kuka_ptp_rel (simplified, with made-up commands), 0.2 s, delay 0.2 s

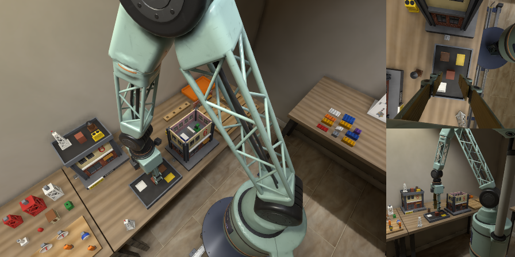R joints 17 26 138 1 16 -65, 505 -147 77, 0 0 -100, -73 68 1, 56. Torso joints 30. Base. Camera 308 202 930, 2 -60 -80, -100 -4 1

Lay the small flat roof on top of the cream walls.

PTP_REL {A1 0.00, A2 1.71, A3 0.42, A4 0.09, A5 -2.12, A6 -0.09}
